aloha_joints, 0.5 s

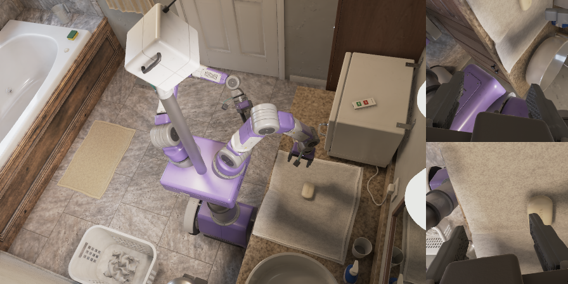R joints 110 1 45 131 -12 40 -56, 141 -429 1039, -4 16 -99, 1 -99 -16, 78. L joints 9 63 60 111 -24 51 21, 238 -165 1108, -57 -48 -67, -46 -49 74, 80. Torso joints 331. Camera -624 -575 2567, 42 32 -85, 34 -92 -18
[0.152, 1.107, 1.047, 1.940, -0.421, 0.886, 0.362, 0.85, 1.915, 0.023, 0.788, 2.295, -0.210, 0.693, -0.978, 0.83, 0.331]

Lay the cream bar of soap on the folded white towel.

[0.153, 1.106, 1.048, 1.940, -0.420, 0.886, 0.362, 0.85, 1.844, -0.056, 0.827, 2.261, -0.095, 0.856, -0.946, 0.83, 0.330]
